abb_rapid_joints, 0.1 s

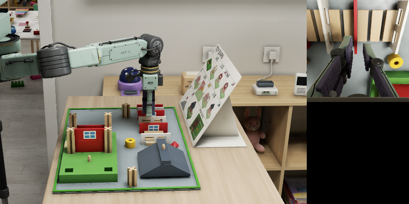R joints 46 106 -90 95 106 -89 37, 752 24 100, 0 0 -100, 21 -98 0, 17. Torso joints 605. Base. Camera 971 -1671 815, -11 92 -37, 99 13 2
MoveAbsJ [46.2,106.4,-90.0,95.2,106.4,-88.8,36.7], vmax, fine, tool0;
g_MoveTo 17.0;
Set_torso [604.7];
Set_base [0.0,0.0,0.0];

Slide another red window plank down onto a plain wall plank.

MoveAbsJ [45.3,104.7,-91.7,95.5,104.4,-86.8,37.5], vmax, fine, tool0;
Set_base [-0.2,0.2,0.0];
